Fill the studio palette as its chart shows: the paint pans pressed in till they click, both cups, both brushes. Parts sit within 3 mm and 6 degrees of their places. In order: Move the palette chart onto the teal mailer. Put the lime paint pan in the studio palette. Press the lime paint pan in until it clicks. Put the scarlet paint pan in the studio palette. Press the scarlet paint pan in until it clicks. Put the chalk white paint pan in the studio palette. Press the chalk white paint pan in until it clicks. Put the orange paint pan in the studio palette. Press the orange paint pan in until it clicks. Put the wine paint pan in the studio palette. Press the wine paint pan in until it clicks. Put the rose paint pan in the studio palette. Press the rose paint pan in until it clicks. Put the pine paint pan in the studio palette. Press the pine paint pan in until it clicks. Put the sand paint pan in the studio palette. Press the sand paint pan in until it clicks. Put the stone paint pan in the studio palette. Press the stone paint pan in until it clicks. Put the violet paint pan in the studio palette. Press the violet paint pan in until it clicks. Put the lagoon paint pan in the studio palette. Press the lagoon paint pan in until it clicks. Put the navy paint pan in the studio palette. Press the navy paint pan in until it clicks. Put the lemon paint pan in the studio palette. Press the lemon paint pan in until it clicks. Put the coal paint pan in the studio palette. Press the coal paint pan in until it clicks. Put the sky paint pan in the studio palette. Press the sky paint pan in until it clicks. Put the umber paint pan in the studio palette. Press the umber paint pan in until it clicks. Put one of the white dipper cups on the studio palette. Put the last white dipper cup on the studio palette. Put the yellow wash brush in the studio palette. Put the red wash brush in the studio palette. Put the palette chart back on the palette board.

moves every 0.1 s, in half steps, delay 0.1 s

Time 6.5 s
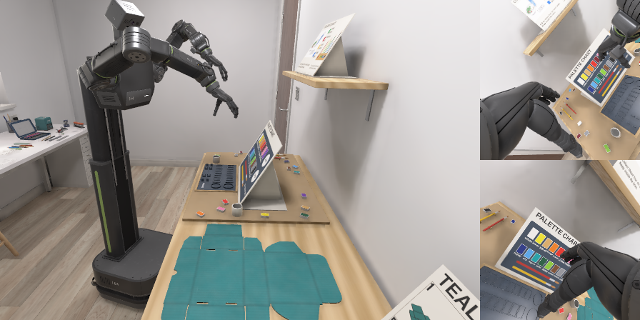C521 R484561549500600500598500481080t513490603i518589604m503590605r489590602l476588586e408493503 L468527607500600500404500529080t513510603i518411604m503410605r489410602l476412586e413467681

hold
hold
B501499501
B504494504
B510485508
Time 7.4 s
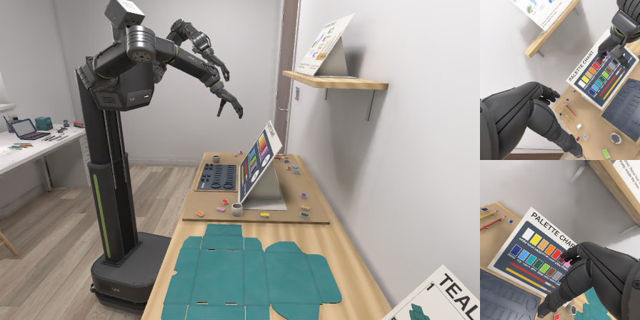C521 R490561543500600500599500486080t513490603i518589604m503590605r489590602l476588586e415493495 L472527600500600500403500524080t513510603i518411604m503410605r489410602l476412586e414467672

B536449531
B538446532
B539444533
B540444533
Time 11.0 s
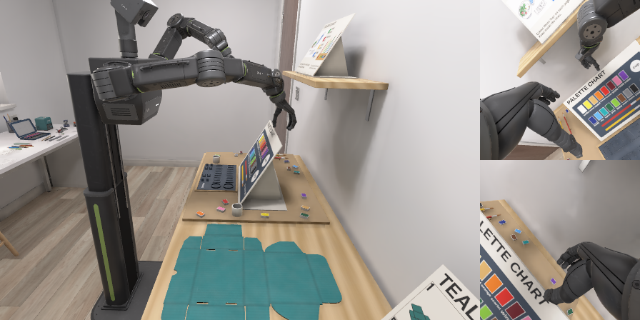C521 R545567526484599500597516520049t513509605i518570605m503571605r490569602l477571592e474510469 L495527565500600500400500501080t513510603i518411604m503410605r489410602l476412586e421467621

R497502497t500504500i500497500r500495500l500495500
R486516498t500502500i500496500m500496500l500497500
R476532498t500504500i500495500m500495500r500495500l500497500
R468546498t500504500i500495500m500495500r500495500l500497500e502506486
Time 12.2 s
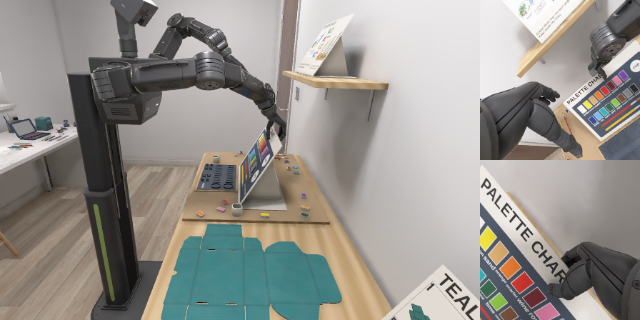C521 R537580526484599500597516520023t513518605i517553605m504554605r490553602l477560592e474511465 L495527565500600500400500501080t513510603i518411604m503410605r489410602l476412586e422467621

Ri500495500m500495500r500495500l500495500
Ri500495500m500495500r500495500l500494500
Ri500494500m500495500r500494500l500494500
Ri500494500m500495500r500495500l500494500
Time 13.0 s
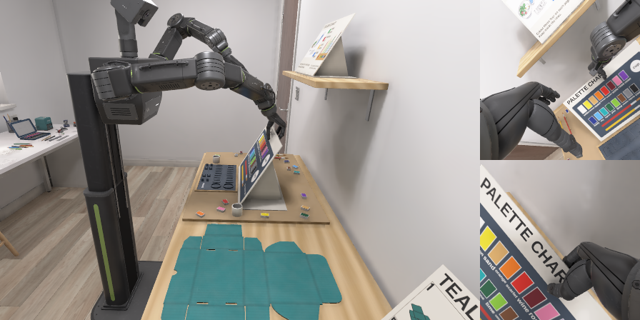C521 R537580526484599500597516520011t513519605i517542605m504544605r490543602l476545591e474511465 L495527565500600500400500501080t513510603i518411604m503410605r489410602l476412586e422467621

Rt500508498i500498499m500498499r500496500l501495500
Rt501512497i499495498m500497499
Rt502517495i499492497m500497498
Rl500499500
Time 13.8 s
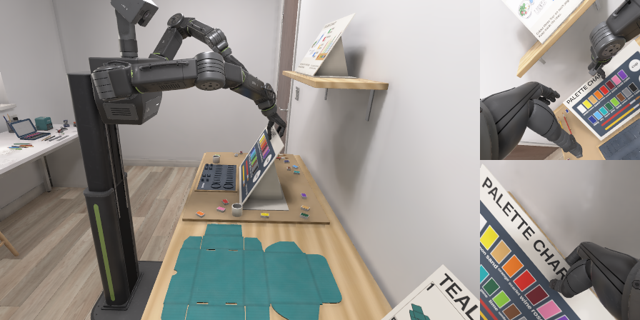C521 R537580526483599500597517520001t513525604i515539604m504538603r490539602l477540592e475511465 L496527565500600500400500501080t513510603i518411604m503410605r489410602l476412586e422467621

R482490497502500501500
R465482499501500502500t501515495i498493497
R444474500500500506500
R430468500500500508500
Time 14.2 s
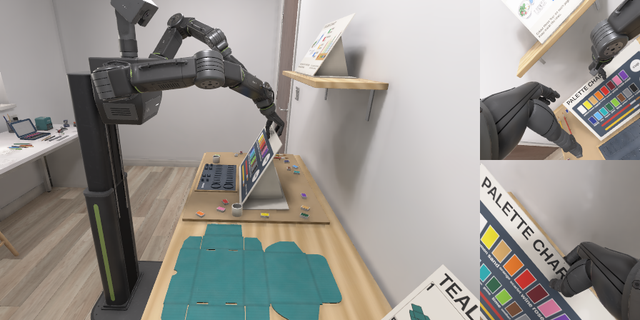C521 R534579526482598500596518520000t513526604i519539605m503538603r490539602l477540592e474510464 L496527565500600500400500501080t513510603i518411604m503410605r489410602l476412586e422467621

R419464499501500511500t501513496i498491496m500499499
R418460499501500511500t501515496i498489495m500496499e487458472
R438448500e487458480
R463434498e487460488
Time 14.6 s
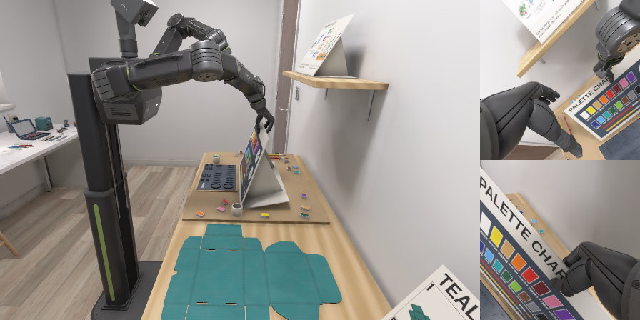C521 R522574526477597501595522520000t513527604i518539604m503538604r490539602l477540592e473504459 L495527565500600500400500501080t513510603i518411604m503410605r489410602l476412586e421467621

R484420498e488462493
R492416492
R493430457
R490450414
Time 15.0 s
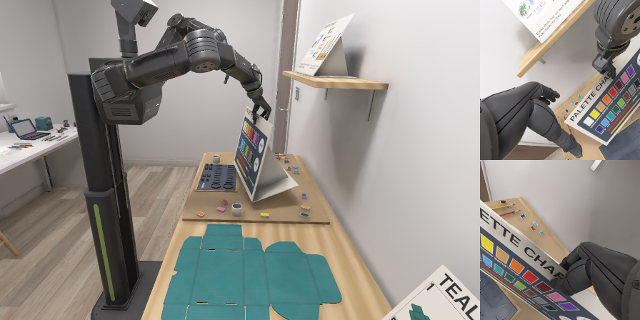C521 R520562526476597500595523520000t512527604i518537604m502538604r490539602l477540592e470498457 L496527565500600500400500501080t513510603i518411604m503410605r489410602l476412586e421467621

R485470370t502516494i498492496m502496497e466486389
R483482338e452494369
R481490323e440502362
R481492317e431512363
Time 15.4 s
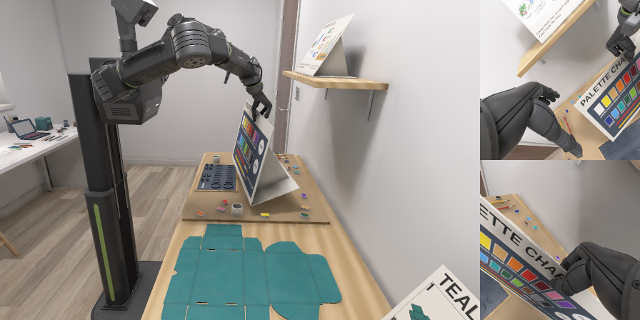C521 R518558507476597501595523520000t512526604i518537603m505538604r490539603l477540592e465495442 L496527565500600500400500501080t513510603i518411604m503410605r489410602l476412586e422467621

R479494316e423518370
R479496316e417528376
R479496316e414534388
R481498317e411538400
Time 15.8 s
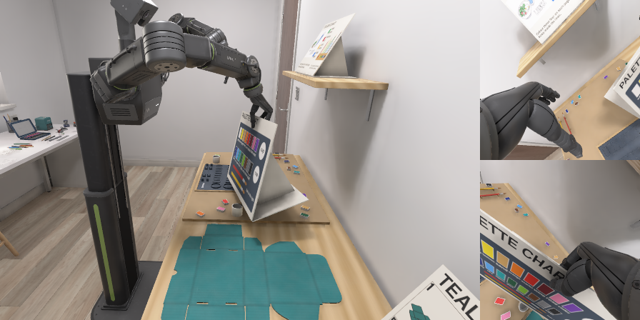C521 R515557478476597501595523520000t512526604i518537603m505537604r490539603l477540592e453497420 L495527565500600500400500501080t513510603i518411604m503410605r489410602l476412586e421467621

R481498317i499494497m499496498e410540412
R481500317e414540425
R481500317e418540436
R479502316
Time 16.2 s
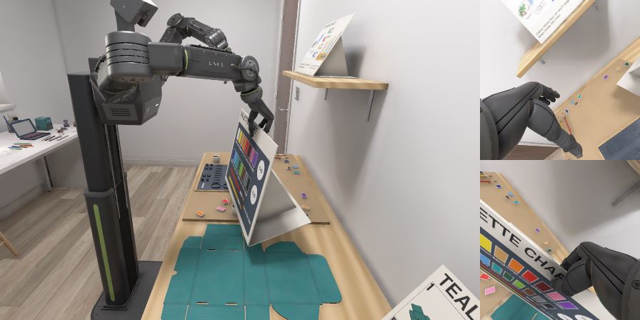C521 R513557450476597501595523520000t512526604i517537603m504538604r490539603l477540592e439503405 L495527565500600500400500501080t513510603i518411604m503410605r489410602l476412586e422467621

R479502316
R480502319
R481504325
R482506336t504517494
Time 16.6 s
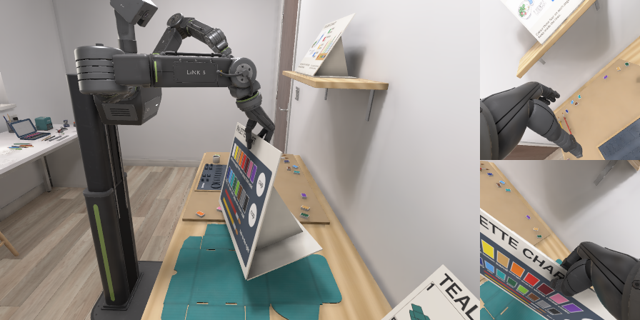C521 R510557421476597501595523520000t512526604i516537603m504537604r490539603l477540592e427510397 L495527565500600500400500501080t513510603i518411604m503410605r489410602l476412586e422467621

R484508359e482512491
R485512386
R489526427
R494542461
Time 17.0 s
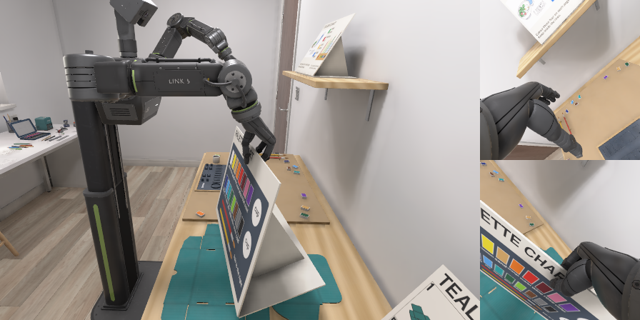C521 R508559399476597501595524520000t512526604i516537603m504537604r490539603l477540592e422513395 L495527565500600500400500501080t513510603i518411604m503410605r489410602l476412586e422467621

R495556486
R497560497
R498560501
R501558502i500495498m500495497
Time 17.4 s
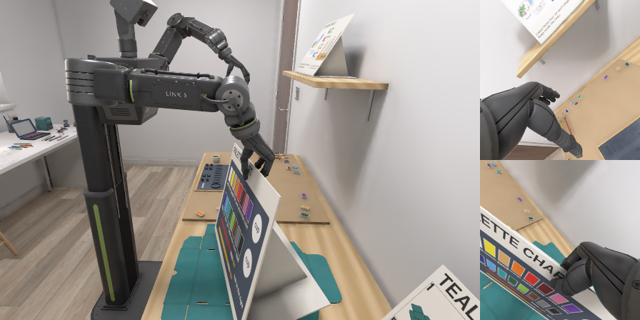C521 R507568396476597501595524520000t512526604i516537603m504537604r490539603l477540592e422515394 L496527565500600500400500501080t513510603i518411604m503410605r489410602l476412586e422467621

R524550504499500496500
R549542503500500492500
R567534504499500489500
R576532504499500489500t502515495i500493497e574504534
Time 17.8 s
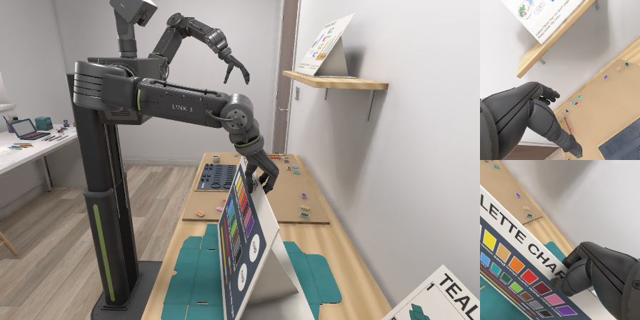C521 R512577396477597501595522520000t513527604i517539604m504538604r490539603l477540592e425517395 L495527565500600500400500501080t513510603i518411604m503411605r489410602l476412586e422467621

R572532503499500489500e571508536
R562532502499500489500e563512534
R541524501
hold
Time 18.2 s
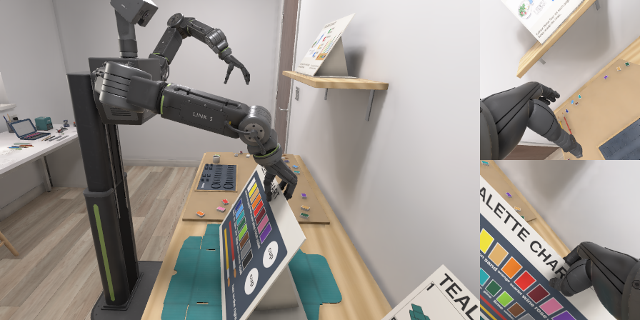C521 R523582396482598501596518520000t514527604i519539605m504537604r490539603l477540592e436518401 L496527565500600500400500501080t513510603i518411604m503410605r489410602l476412586e422467620

hold
hold
hold
R500504500501500496500
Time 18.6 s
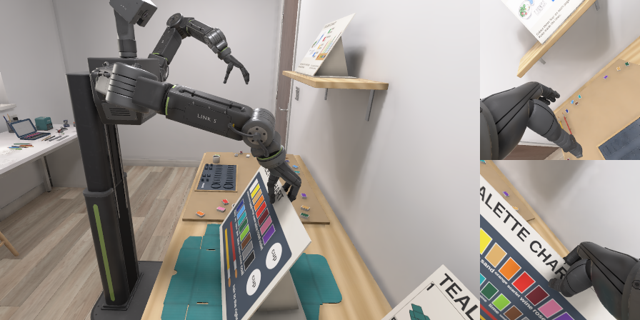C521 R525583396483598500597517520000t514525604i519539604m504536603r490539603l477540592e440519402 L495527565500600500400500501080t513510603i518411604m503410605r489410602l476412586e422467621

hold
hold
Rt500514496i498495498m500498499
R500502500t500505499i499498499m500499499
Rt500499500i500501500m500501500r500501500
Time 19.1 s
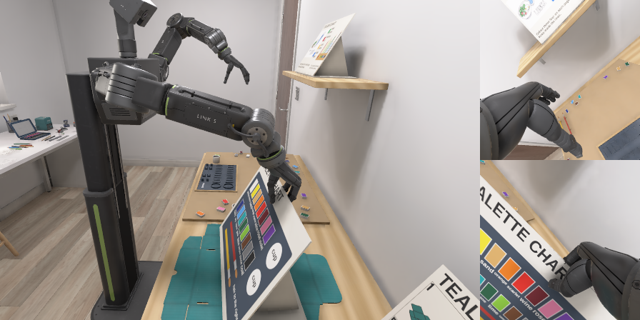C521 R525583396483599500597516520000t514525604i519539604m504536603r490539603l477540592e439519402 L495527565500600500400500501080t513510603i518411604m503410605r489410602l476412586e422467620

Rt500499500m500502500r500502500l500502500
R498500499t500500499i501502501r500503500l500503500
Rt500500499i501504501m500503500r500503500l500503500
Rt500498500i502510502m500508501r500507500l500506500
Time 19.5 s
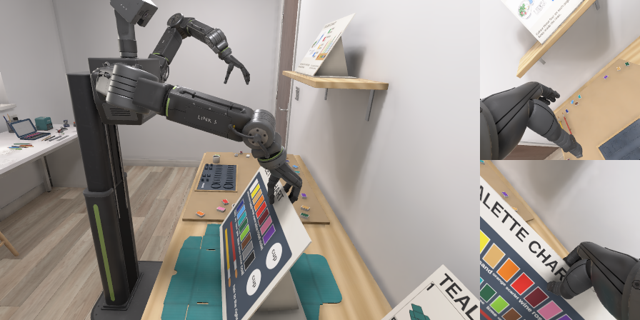C521 R526583396484599501597516520005t514520604i519538604m504538603r490541602l477542591e439519402 L495527565500600500400500501080t513510603i518411604m503410605r489410602l476412586e422467620

Rt499492500i502520502m500517502r500519501l499517500
Rt498486500i500524501m500518502r500521500l500517501
R498494501t498484500i499523499m500518501r500521499l500521500
R506480502t499491500m500515500r500512499
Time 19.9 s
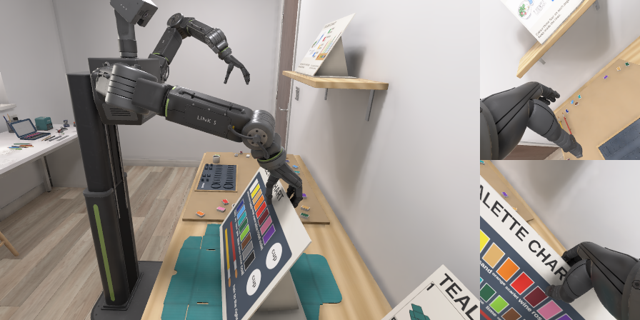C521 R526583396484599501597515520033t513511604i520558606m503555605r490560603l476558592e439519402 L496527565500600500400500501080t513510603i518411604m503410605r489410602l476412586e422467620

R514464502t500498500i498507499m500511500l501509499
R522450502t500503500
R526442503t500505500
R528438503l500501500
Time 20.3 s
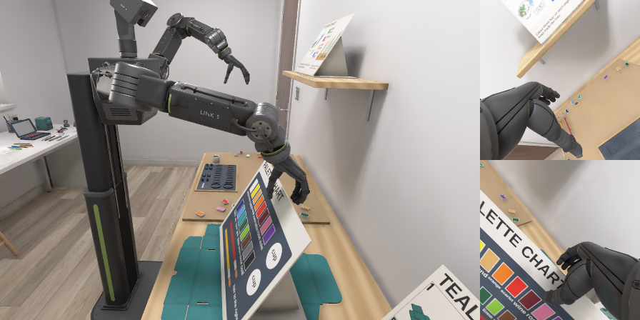C521 R528578396484599501597515520049t513507604i518569605m503568605r489569602l477570591e441518403 L495527565500600500400500501080t513510603i518411604m503410605r489410602l476412586e422467621

R526440503
R518454503
hold
R501488502
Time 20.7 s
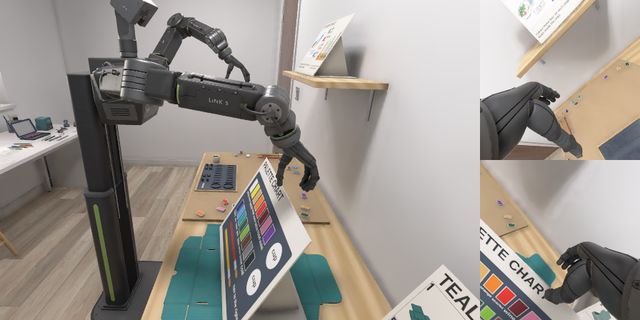C521 R532570396484599501597515520047t513509604i518569605m503569605r489569602l477571591e445516406 L496527565500600500400500501080t513510603i518411604m503410605r489410602l476412586e422467621

hold
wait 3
R497498503
R497498505
hold
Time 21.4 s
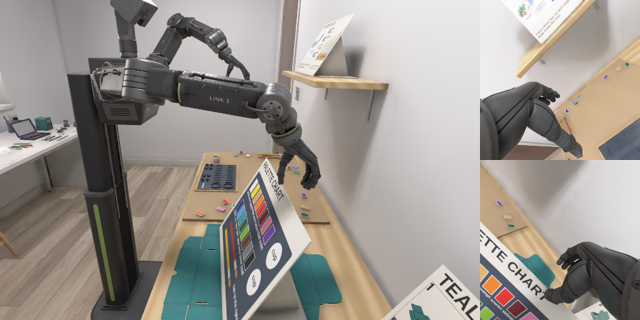C521 R533569396484599501597515520047t513509604i518569605m503569605r489569602l477571591e445515407 L495527565500600500400500501080t513510603i518411604m503410605r489410602l476412586e422467621

hold
R497498503
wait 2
Lm500501500
Li498500500m500513500r500507501l500501501
Li497500500m500540488r500532497l501517506
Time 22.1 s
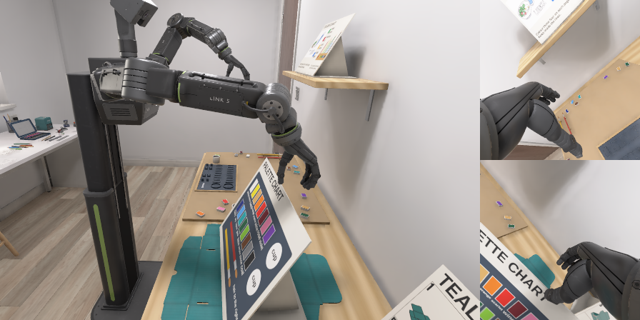C521 R533569396484599501597515520047t513509604i518569605m503569605r489569602l477571591e445515407 L495527565500600500400500501080t513510603i518411604m503411605r489410602l476412586e422467621

Li496500500m501546471r501553476l505544499
Li497500500m502535461r502546460l506552476
Lm502515469r501523459l504535460
Lr501504476l501512468
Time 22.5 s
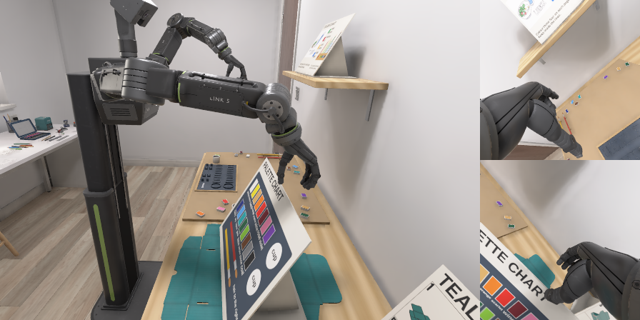C521 R533569396484599501597515520047t513509604i518569605m503569605r489569602l477571591e445515407 L495527565500600500400500501063t513510603i514411604m504459578r491462580l481456584e422467621

Lr500500493l500499486
Lr500500498l500499496
L493518512500504500500t500495501i500505501r500500498l501500497e506518518
L483550531500510500500t500489501i500510501e501542544
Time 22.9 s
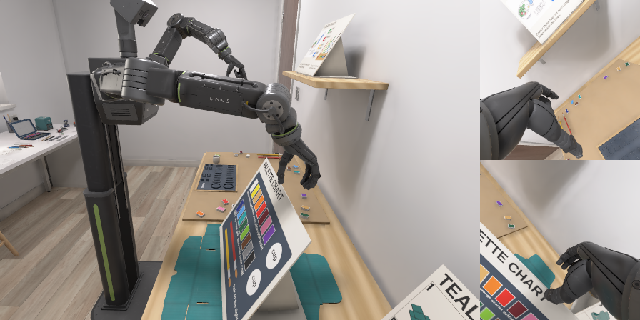C521 R533569396484599501597515520047t513509604i518569605m503569605r489569602l477571591e445515407 L495527565500600500400500501061t513511603i513411604m505463563r491467558l482467552e422467621

L475588553500514500500t500488501i500512501
L468618574500518500500t500487500i500513500
L463638585500518500500t500494500i500503500
L458646586500518500500t500494500i500507500m500500499r500500499
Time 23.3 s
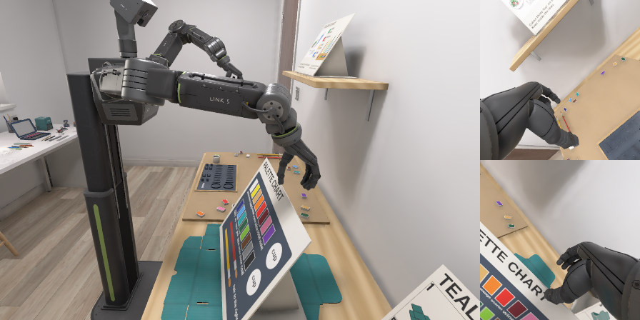C521 R533569396484599501597515520047t513509604i518569605m503569605r489569602l477571591e445515407 L493537571500600500400500507041t513498605i513425605m505463562r491467556l482468550e421475629

L456650586500516500500t500497500i500503500m499500500r500499500
L456650586500516500500t500497500
L457650584500516500500t500490500i500509500m500500499r500500499l500499499e433662565
L460648580500516500500t500501500i500501500m501500500r500501500l500499500e440604540
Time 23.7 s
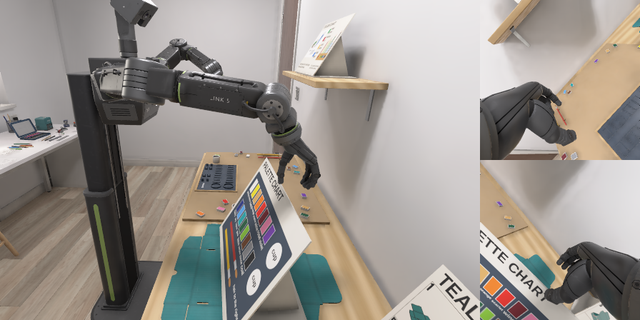C521 R533569396484599501597515520047t513509604i518569605m503569605r489569602l477571591e445515407 L487561585500600500401500516033t513492604i513430605m505463562r492466555l482468550e414496643

L460648578500516500500t500494500i500507500m501500499r500500499e461544514
L460648580502516501500t500502500i500497500m500500501r500500501l500500501
L457650584502516501500t500501500
L456652586502516501500
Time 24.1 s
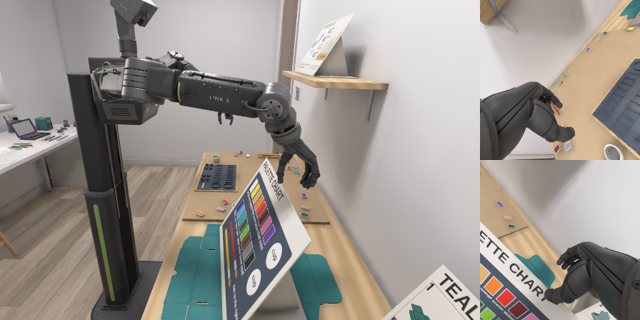C521 R532569396484599501597515520047t513509604i518569605m503569605r489569602l477571591e445515407 L482584598500600499403501525025t513487605i513435605m506463562r492466555l482467550e407508648

L456650586502516501500
L457644582502516501500
L462630571502514501500
L468612558502510501500i499500500
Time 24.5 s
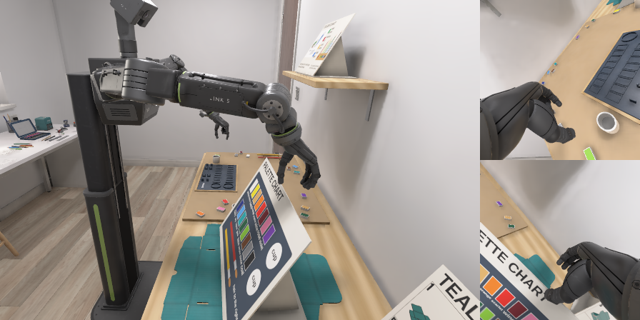C521 R533569396484599501597515520047t513509604i518569605m503569605r489569602l477571591e445515407 L476608611500600499406500533029t513490605i513432605m505463563r492466556l482467550e406515649

L477584539502506501500
L486550523
hold
hold
